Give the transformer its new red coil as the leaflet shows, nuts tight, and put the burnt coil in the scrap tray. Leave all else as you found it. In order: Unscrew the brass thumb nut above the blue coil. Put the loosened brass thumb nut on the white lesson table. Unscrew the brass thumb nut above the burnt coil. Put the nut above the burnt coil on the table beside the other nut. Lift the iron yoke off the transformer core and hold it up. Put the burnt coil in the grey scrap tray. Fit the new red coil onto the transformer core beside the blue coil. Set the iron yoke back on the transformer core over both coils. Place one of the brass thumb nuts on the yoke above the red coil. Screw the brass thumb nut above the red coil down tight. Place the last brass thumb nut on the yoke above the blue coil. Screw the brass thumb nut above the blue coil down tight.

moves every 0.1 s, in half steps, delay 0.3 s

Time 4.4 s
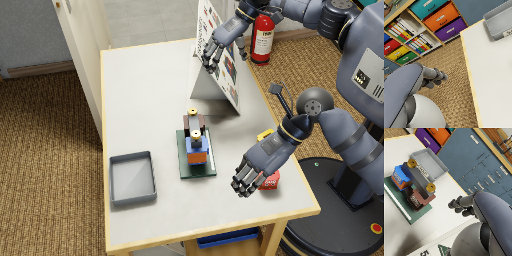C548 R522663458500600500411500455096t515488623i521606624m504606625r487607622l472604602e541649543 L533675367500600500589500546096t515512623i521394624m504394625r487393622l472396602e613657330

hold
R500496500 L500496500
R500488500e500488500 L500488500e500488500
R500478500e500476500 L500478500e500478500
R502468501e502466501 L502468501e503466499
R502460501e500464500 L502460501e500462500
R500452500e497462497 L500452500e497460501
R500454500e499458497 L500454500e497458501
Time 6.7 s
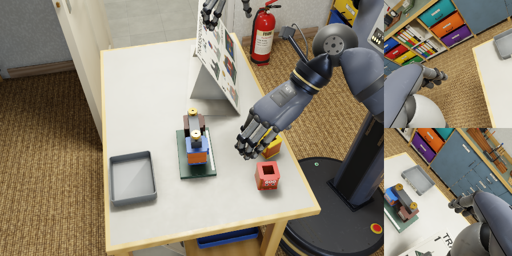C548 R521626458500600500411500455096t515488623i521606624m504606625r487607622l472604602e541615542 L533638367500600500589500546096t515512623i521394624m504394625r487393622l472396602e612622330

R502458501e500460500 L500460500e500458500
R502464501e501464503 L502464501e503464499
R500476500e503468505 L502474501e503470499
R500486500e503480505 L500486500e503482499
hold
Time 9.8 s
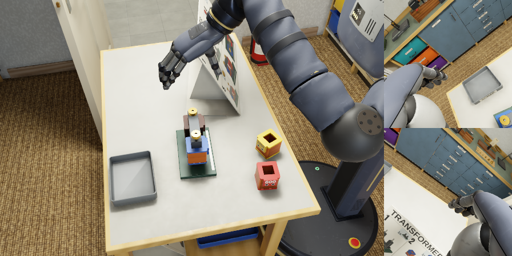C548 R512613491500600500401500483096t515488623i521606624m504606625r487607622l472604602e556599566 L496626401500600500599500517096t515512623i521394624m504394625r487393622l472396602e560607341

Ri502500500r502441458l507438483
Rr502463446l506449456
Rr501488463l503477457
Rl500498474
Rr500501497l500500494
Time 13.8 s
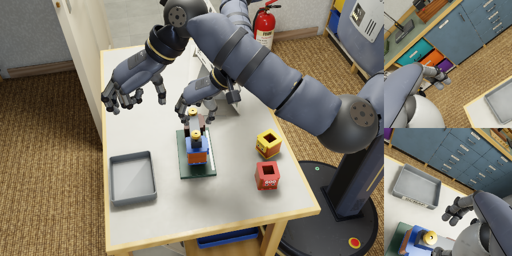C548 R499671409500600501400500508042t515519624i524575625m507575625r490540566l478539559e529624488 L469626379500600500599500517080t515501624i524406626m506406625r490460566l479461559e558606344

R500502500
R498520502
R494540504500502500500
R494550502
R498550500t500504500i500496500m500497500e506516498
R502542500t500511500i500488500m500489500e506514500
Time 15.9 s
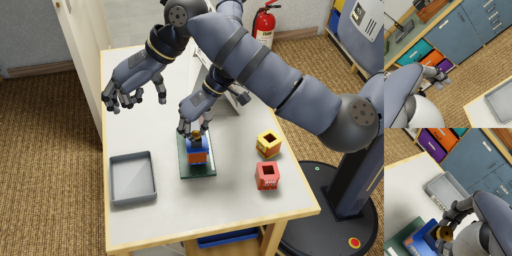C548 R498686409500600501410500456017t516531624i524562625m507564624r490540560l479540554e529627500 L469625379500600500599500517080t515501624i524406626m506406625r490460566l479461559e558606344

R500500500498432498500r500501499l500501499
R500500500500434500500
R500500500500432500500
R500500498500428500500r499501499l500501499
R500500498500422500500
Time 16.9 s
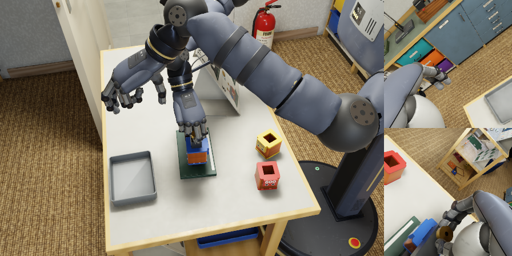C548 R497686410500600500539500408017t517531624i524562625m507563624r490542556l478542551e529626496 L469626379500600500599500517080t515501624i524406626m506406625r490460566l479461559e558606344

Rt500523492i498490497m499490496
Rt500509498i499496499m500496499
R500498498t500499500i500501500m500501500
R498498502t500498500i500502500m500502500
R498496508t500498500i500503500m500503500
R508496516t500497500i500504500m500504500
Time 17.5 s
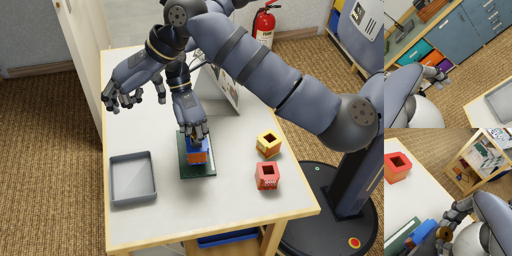C548 R498686410500600500542500409018t516530624i524562625m507564625r490542556l478542551e529626494 L469626379500600500599500517080t515501624i524406626m506406625r490460566l479461559e558606344

R522498524
R520502532i500501500
R508502540m500497499
R490500538
R474500530m500494498
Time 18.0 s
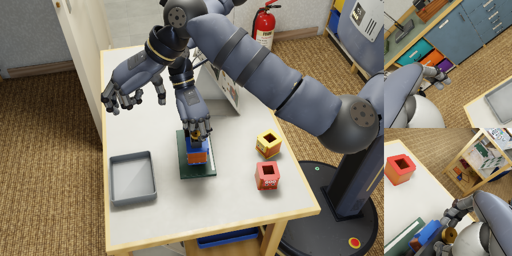C548 R500685413500600500542500409029t517526624i524567625m507571625r490542556l478542551e528626498 L469626379500600500599500517080t515501624i524406626m506406625r490460566l479461559e558606344

R460500514m500493498
R454500496m499494498
R452502482
R462504476m499500500
R478500470i500501500m500502501r500500501l500500501 L500500498
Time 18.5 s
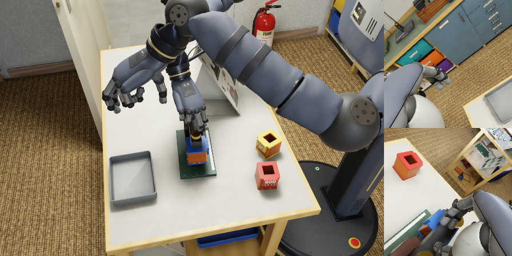C548 R496685420500600500542500409027t517525624i524567625m508567624r490542556l478542551e529627503 L469625380500600500599500517080t515501624i524406626m506406625r490460566l479461559e558606344

R496498464m500502501
R514498466i500504501m500502501
R528500472
R540500484i502509502e496500522
R550500500i503511502
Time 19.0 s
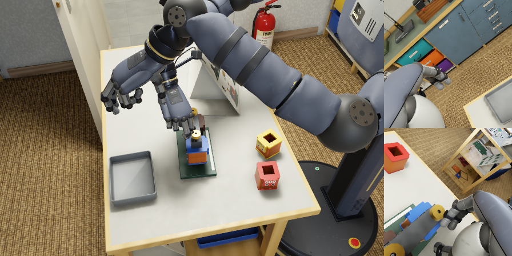C548 R489685413500600500542500409024t517525624i523562624m507567624r490542557l478542552e529626490 L469626379500600500599500517080t515501624i524406626m506406625r490460566l479461559e558606344

R556500516i503510502
R546500528i502502500
R524498534i500498500r500500502l500499501
R504502538i499496500
R486502534i499496499m500496499r500499502
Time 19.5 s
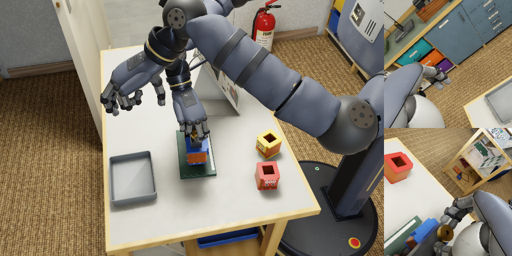C548 R498685411500600500542500409030t517525624i525571625m507568625r490542557l478542552e528626496 L469626379500600500599500517080t515501624i524406626m506406625r490460566l479461559e558606344

R472502530m499494499l501500501
R462500514m499493499
R456500498m498494499l501500501
R454502482
R460504474t499500500m499501500r500500501l500499501
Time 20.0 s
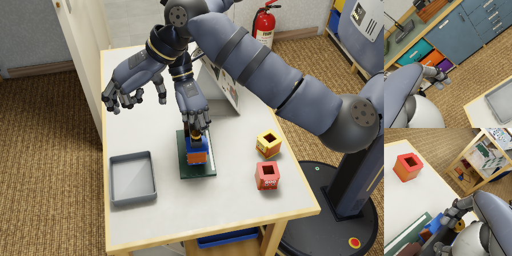C548 R498685420500600500543500410029t517525624i524568625m508570625r490541560l478541553e529627504 L469625379500600500599500517080t515501624i524406626m506406625r490460566l479461559e558606344

R476500468i500501501m500503501
R496498464i500503501m500503501r500500501
R514498466e500492476
R528500472i501506501m500501500
R540500486i501508502
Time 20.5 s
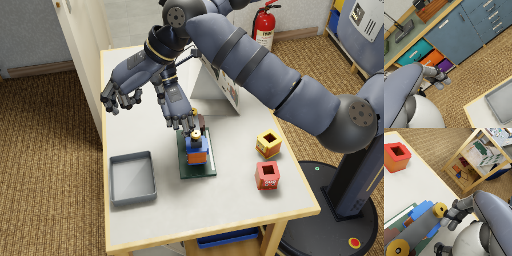C548 R489685415500600500542500409025t516525624i524564624m506566624r490541560l478541554e529626492 L468626379500600500599500517080t515501624i524406626m506406625r490460566l479461559e558606345

R548500502i502509502
R548500518
R540498526t500499500i501499500r500500501l501500501
R522500532i500497500r500500502
R504502536i499497499l500500501
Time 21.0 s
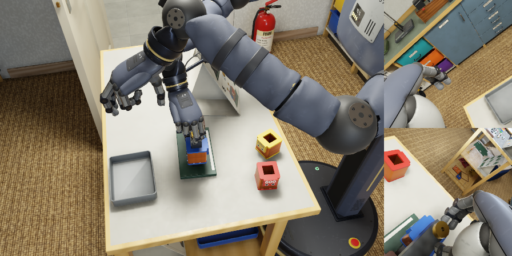C548 R496685410500600500542500409030t516525624i524572626m506568625r490541561l478540555e529626493 L469626379500600500599500517080t515501624i524406626m506406625r490460566l479461559e558606344

R488502536l500499501
R474502532m500493498
R460500516m499492498
R452500498m498493498
R450500482
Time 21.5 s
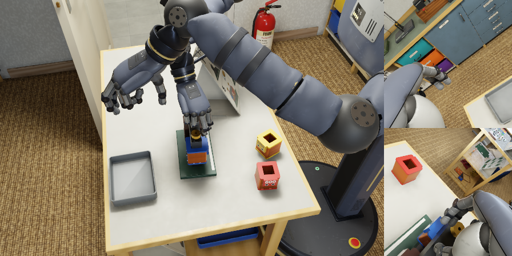C548 R500685418500600500543500410032t516524624i524569625m508574626r490541563l478540556e529627504 L469625379500600500599500517080t515501624i524406626m506406625r490460566l479461559e558606344

R460504474m499500500r500499501l501500501
R478500468m500503501
R496498464e502488456
R514498466i501504501
R528500472
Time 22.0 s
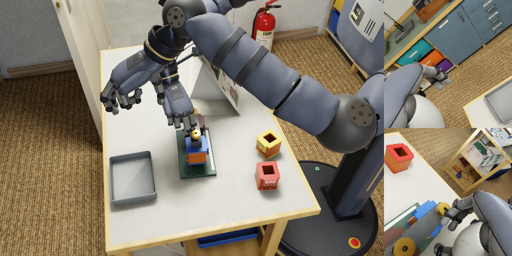C548 R489685416500600500542500409027t516524624i523566624m506566624r490540563l479539557e529626495 L468626379500600500599500517080t515501624i524406626m506406625r490460566l479461559e558606345

R540500486i502507502
R546502500i502508502
R536502504i502503501
R518500498i500499500m500501500
Ri499497499r500500501l500500501
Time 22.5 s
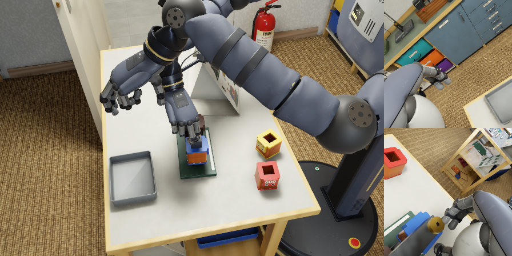C548 R494685409500600500542500409031t516524624i524571626m506568625r490540564l479539557e529625491 L468626379500600500599500517080t515501624i524406626m506406625r490460566l479461559e558606344

Rr500500502l500500502
Rt499500500
hold
hold
hold
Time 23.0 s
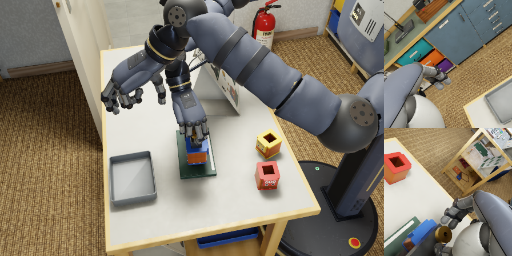C548 R497685409500600500542500409030t516524624i524570625m506569625r490540565l479539559e529626494 L469626379500600500599500517080t515501624i524406626m506406625r490460566l479461559e558606344

hold
R500500500
hold
hold
R498498506
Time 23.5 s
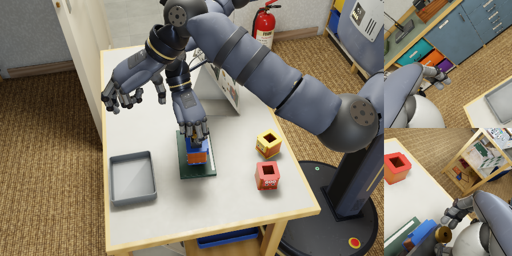C548 R497685409500600500542500409030t515524624i524569625m506569625r490540566l479539559e529626494 L469626379500600500599500517080t515501624i524406626m506406625r490460566l479461559e558606344

R498498512
R512498518
R524500522
R520502532
R506500540m500497500
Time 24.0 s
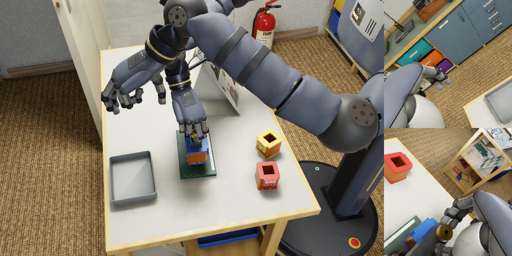C548 R497684411500600500542500409031t515524624i524569625m506570625r490540566l479539559e529626495 L469626379500600500599500517080t515501624i524406626m506406625r490460566l479461559e558606344

R488500538m500494499e500494528
R472502530m500492499
R460500512m499491498
R454500494
R456502480m499498499
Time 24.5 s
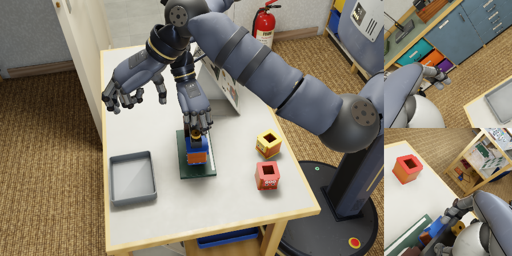C548 R500684418500600500542500409033t515524624i524569625m507575626r490540566l479539559e528626504 L469625379500600500599500517080t515501624i524406626m506406625r490460566l479461559e558606344

R464502474m500501500
R478500468m500503501
R496500462i500504501m500503501
R514500464m500503501
R530500472i501507501
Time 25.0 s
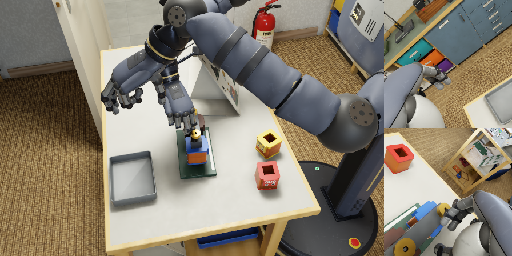C548 R489684416500600500542500409027t515524624i523566625m506566624r490540566l479539559e528625495 L469626379500600500599500517080t515501624i524406626m506406625r490460566l479461559e558606345

R542500488i502508502
R548502506i502508502e496502542
R546500520i502502501
R536498524i500498500
R520500532i499497499
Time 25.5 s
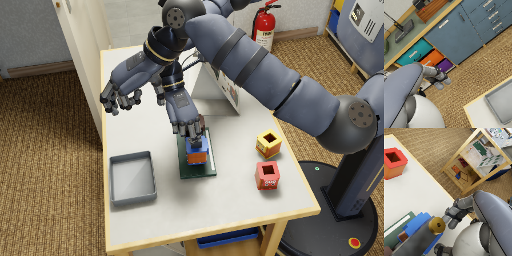C548 R494685410500600500542500409032t515524624i524572626m506569625r490540566l479539559e529626491 L468626379500600500599500517080t515501624i524406626m506406625r490460566l479461559e558606344

R504500536i499497499m500497499
R488502536m500494498
R472502530i500499500m500492498
R460500514m499491498
R454500496
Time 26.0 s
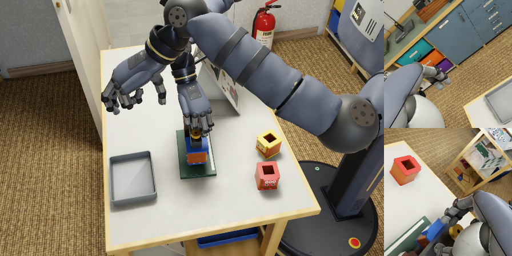C548 R501684417500600500542500409033t515524624i524570625m507575627r490540566l479539559e528626503 L469626379500600500599500517080t515501624i524406626m506406625r490460566l479461559e558606344

R454502480m498497499
R462502474m499501500
R480498468m500503501
R498498464i500503500m501504501
R516498466i501504500
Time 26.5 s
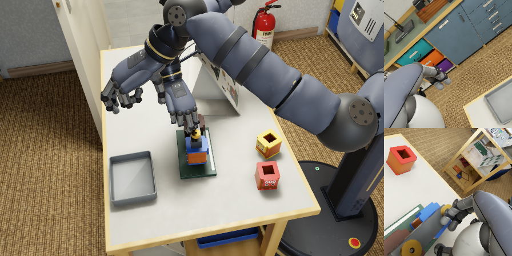C548 R490684418500600500542500409027t515524624i524567625m506565624r490540566l479539559e528626498 L468626379500600500599500517080t515501624i524406626m506406625r490460566l479461559e558606345

R530500472i501506501e498496502
R542502486i502509502
R550500502i502511502
R554500518i503506501
R540496528i501500500
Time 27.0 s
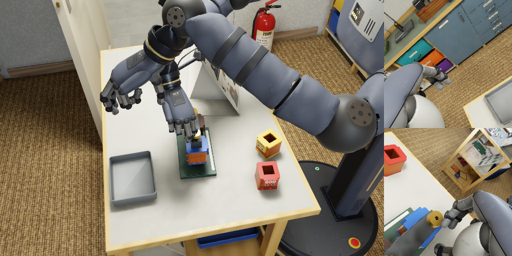C548 R491684410499600500541500409028t515524624i522564624m507569625r490540566l479539559e529625490 L468626379500600500599500517080t515501624i524406626m506406625r490460566l479461559e558606344

R522500534i500497500
R502502536i499496500
R484502532m499496500
R472500526m499495499
R460500512m498493499
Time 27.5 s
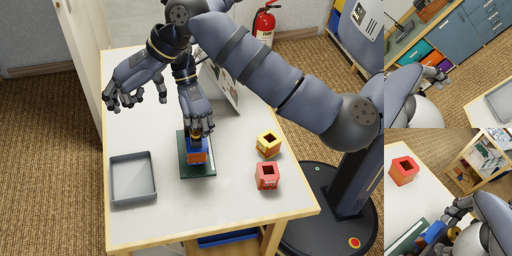C548 R501684416499600500542500409033t515524624i525572626m507572626r490540566l479539559e528626502 L469625379500600500599500517080t515501624i524406626m506406625r490460566l479461559e558606344

R452502496
R452502482
R462502474m499501500
R478500466i500501500m500502500
R498498462i500502500m501503500
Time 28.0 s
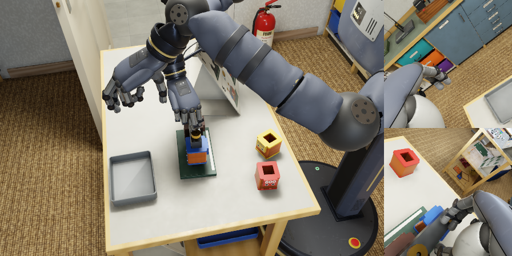C548 R493684419500600500542500409029t515524624i524570626m506566625r490540566l479539559e528626501 L469625380500600500599500517080t515501624i524406626m506406625r490460566l479461559e558606344

R516498466e500494476
R530500472i501506501e498496500
R542500486i501509501
R546502500i502509501
R532502506
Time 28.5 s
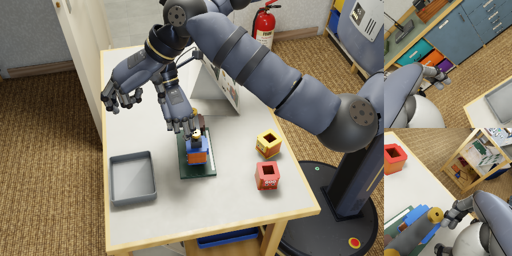C548 R490684411499600500542500409027t515524624i522563624m506569625r490540566l479539559e529624489 L469626379500600500599500517080t515501624i524406626m506406625r490460566l479461559e558606345

R514500498i500499500
R504502494i500497500
Ri500496500
hold
hold
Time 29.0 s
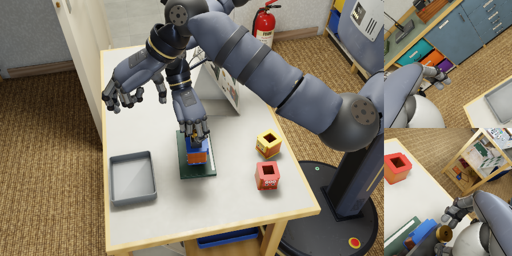C548 R497684410499600500542500409032t515524624i524572625m507569625r490540566l479539559e528625494 L469625380500600500599500517080t515501624i524406626m506406625r490460566l479461559e558606344

R498496506
R498496512
R510498518
R524500522
R520502530
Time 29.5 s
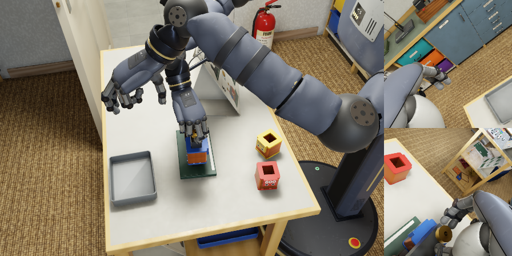C548 R497684410500600500542500409030t515524624i524569625m507569625r490540566l479539559e528625494 L469625379500600500599500517080t515501624i524406626m506406625r490460566l479461559e558606344

R506500538m500497500
R488500536m499496500
R472502528m499495499
R462502510
R456502494
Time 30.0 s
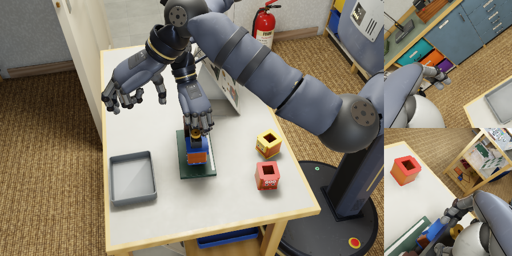C548 R501684417499600500542500409032t515524624i524569625m507572626r490540566l479539559e528626503 L469625379500600500599500517080t515501624i524406626m506406625r490460566l479461559e558606344

R456506480m499501501
R464504474m499502501
R480500470
R498500464i500503500m500502500e500488456
R514498466i500505501
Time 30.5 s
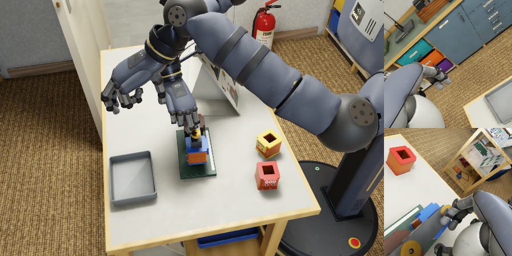C548 R490684418500600500542500409028t515524624i524567625m506567625r490540566l479539559e528626498 L469626379500600500599500517080t515501624i524406626m506406625r490460566l479461559e558606344

R530500472i500507501m501501500
R538502490
R542502506
R528500504i501500500
R512502496i501498500
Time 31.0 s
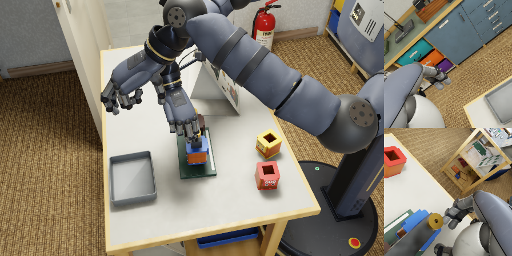C548 R491684410500600500542500409030t515524624i523570625m506569625r490540566l479539559e529624489 L469626379500600500599500517080t515501624i524406626m506406625r490460566l479461559e558606344

R504502492i500498500
Ri500498500
hold
Rt500503500i500496500m500496500
Rt500504500i500495500m500495500
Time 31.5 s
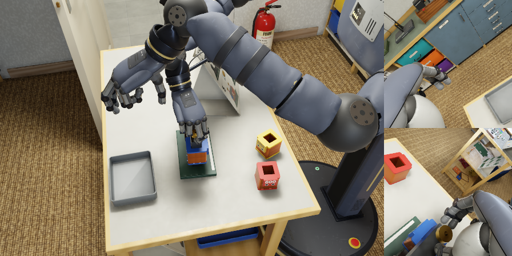C548 R497685410500600500542500409031t515524624i524570625m506569625r490540566l479539559e528625494 L469626379500600500599500517080t515501624i524406626m506406625r490460566l479461559e558606344

Ri500495500m500495500
Rt500504500i500495500m500496500
Rm500499500
Ri499498499m500498499
Rt501508498i499497499m500497499r500501498l500500498
